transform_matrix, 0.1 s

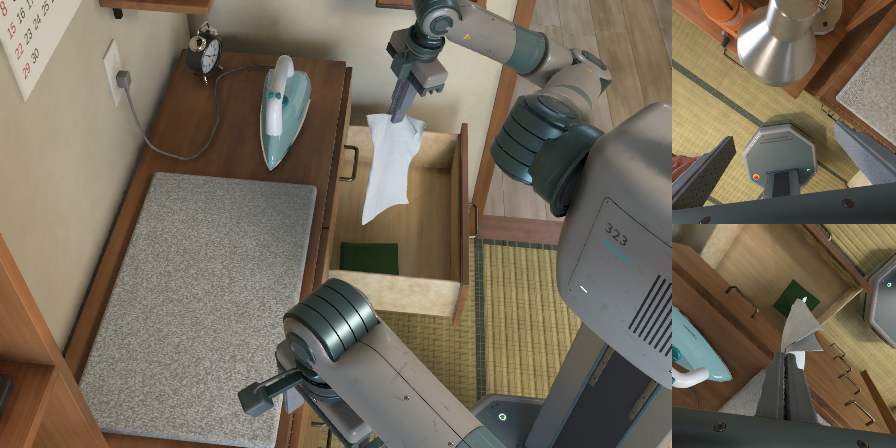R -15 -611 1019, 10 -18 -98, 18 97 -16, 2. L 558 -109 1167, 0 0 -100, 0 -100 0, 128. Camera 803 185 2029, -41 -49 -77, -78 63 2
right matrix: -0.979 0.178 0.100 -0.015 0.159 0.972 -0.176 -0.611 -0.129 -0.156 -0.979 1.019; gripper: 0.002
left matrix: 1.000 0.001 -0.002 0.558 0.001 -1.000 0.002 -0.109 -0.002 -0.002 -1.000 1.167; gripper: 0.128

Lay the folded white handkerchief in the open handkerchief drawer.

right matrix: -0.924 0.381 0.037 -0.036 0.371 0.915 -0.156 -0.597 -0.093 -0.130 -0.987 0.990; gripper: 0.000
left matrix: 1.000 0.000 -0.001 0.558 0.000 -1.000 0.001 -0.110 -0.001 -0.001 -1.000 1.167
